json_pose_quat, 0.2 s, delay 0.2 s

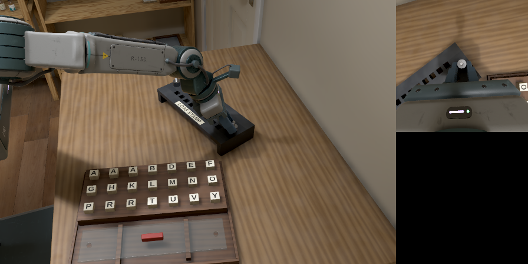R 731 -244 66, 48 -12 -87, -23 -97 0, 22. Camera 448 -897 697, 21 70 -68, 95 -31 -2
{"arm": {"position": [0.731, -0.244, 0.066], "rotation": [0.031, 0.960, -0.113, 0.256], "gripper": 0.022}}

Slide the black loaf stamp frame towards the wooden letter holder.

{"arm": {"position": [0.698, -0.258, 0.065], "rotation": [0.031, 0.960, -0.112, 0.256], "gripper": 0.013}}
